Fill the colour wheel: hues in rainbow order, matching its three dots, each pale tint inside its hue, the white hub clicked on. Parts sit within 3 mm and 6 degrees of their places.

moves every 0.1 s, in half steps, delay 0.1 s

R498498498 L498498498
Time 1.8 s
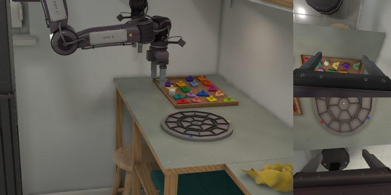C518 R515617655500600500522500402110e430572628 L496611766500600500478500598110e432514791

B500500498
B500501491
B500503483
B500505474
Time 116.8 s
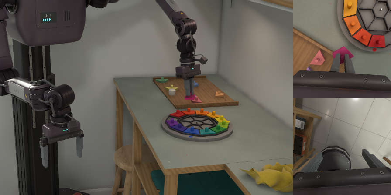C518 R436659572500600500420500441110e376613638 L553647703511598487423500437011e509534763

L438498393500504500500
L440498397
L444500406500502500500
L450502418500504500500
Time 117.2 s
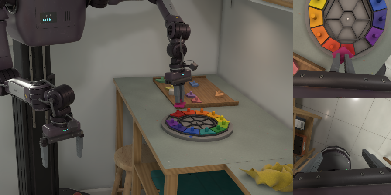C518 R436659572500600500420500441110e376613638 L539647680510599486421500438011e516541755

L461510436
L472520452e521524455
L484528475
L493528493
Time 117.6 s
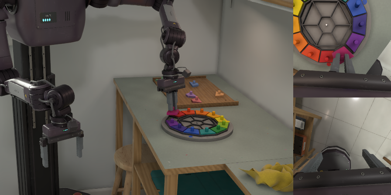C518 R436659572500600500420500441110e376613638 L532650666510599486420500440011e522549744

L495518503
hold
hold
hold
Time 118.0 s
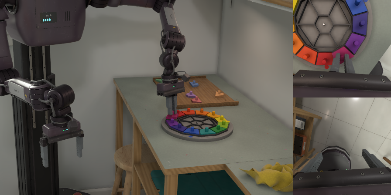C518 R436659572500600500420500441110e376613638 L532654666510599486420500440011e522550742

L498502500
L498508500
L498510502
L496510501
L496508499
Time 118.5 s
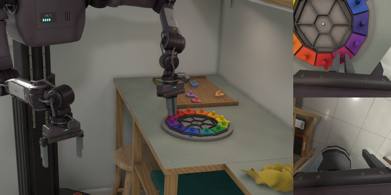C518 R436659572500600500420500441110e376613638 L532655666510599486420500440011e522551741

L498506500
L498502500
L498500502
hold
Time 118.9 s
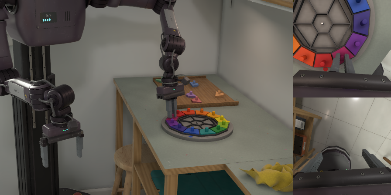C518 R436659572500600500420500441110e376613638 L532657666510599486420500440011e523551741

hold
L498498502500502498517
hold
L498498502500500500500
hold
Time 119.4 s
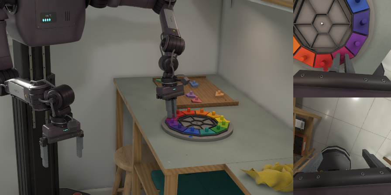C518 R436659572500600500420500441110e376613638 L532657666511598486420500440011e523551741

hold
L498498500
hold
hold
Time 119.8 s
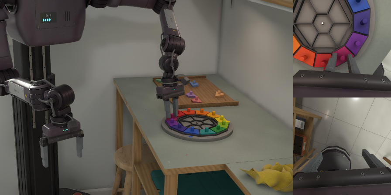C518 R436659572500600500420500441110e376613638 L532657666510598486420500440028e522551741

L498486502
L499464504500502500500
L510456522502504500500
L525464551504508503500
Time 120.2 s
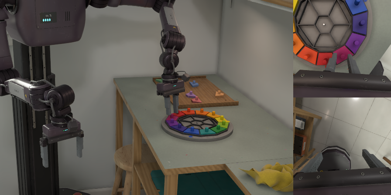C518 R436659572500600500420500441110e376613638 L532652667510599486419500441028e522550743

L538478578505512505500
L549490597507514505500
L554498604508514503500
L554500604508514503500
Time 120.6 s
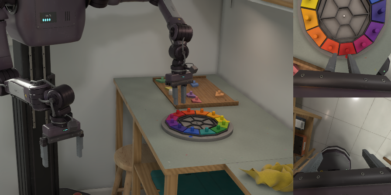C518 R436659572500600500420500441110e376613638 L542649685506599490414500449028e518543752

L552498603508514503500
L552498601508514503500
L549498597508512503500
L543498585508512503500
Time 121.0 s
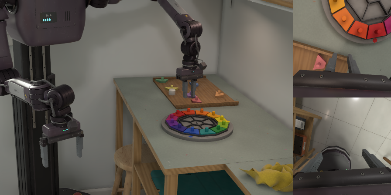C518 R436659572500600500420500441110e376613638 L555649708502600495409500458028e513538759

L535500574506510501500
L529504560504508501500
L522510547504506501500
L513516529504504501500
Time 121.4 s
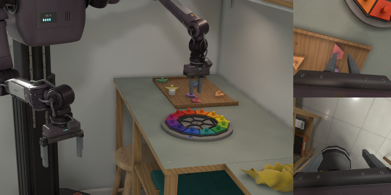C518 R436659572500600500420500441110e376613638 L563650724500600499406500465028e512537760

L507512516
L501504506
hold
hold
